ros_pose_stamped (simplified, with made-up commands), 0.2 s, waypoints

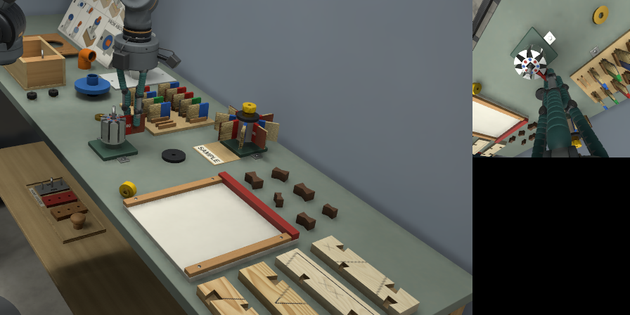R 471 -147 74, 0 0 -100, 2 100 0, 14. Base. Camera -134 -1292 685, 56 68 -47, 81 -58 12
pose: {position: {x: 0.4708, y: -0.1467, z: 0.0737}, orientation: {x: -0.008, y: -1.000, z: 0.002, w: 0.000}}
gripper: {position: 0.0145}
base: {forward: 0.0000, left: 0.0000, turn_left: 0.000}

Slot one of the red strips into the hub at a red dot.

pose: {position: {x: 0.4707, y: -0.1468, z: 0.0708}, orientation: {x: -0.003, y: -1.000, z: 0.002, w: 0.001}}
gripper: {position: 0.0093}
base: {forward: 0.0001, left: -0.0002, turn_left: 0.000}
